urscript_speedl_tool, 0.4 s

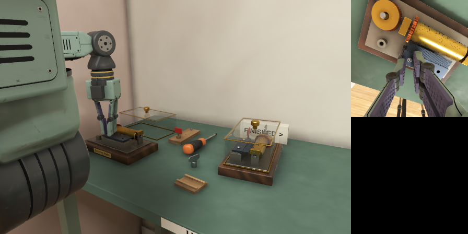R -210 243 737, 0 100 -1, 98 0 -21, 13. Base. Camera 1143, -1 28 96, 100 3 0

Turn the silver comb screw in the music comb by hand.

speedl(in_tool([0.006, 0.012, 0.005, -0.01, 0.01, -2.25]), a=5)
rq_move(227)
set_base([0.000, 0.000, 0.000])
